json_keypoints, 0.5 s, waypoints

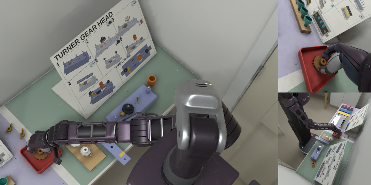R 492 84 28, 1 1 -100, 82 58 1, 33, tips 12 16 105, 20 62 105, 5 62 105, -8 34 52, -18 33 47. Base. Camera 2 235 1323, 28 -39 -88, -72 -69 8
{"arm": {"points": [491.4, 83.5, 147.7, 470.4, 69.1, 27.5, 513.6, 99.7, 27.9], "thumb": [12.2, 16.4, 104.6], "index": [19.9, 61.5, 105.1], "middle": [5.0, 62.4, 105.4], "ring": [-8.2, 34.3, 52.3], "little": [-18.3, 33.2, 46.8]}, "base": [0.0, 0.0, 0.000]}

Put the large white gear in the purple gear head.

{"arm": {"points": [471.3, 33.0, 176.0, 448.7, 19.8, 55.9, 494.4, 46.6, 56.0], "thumb": [12.3, 16.5, 104.7], "index": [19.9, 61.7, 105.0], "middle": [5.1, 61.9, 105.4], "ring": [-8.2, 33.8, 55.2], "little": [-17.7, 32.5, 49.5]}, "base": [0.2, -0.1, 0.000]}
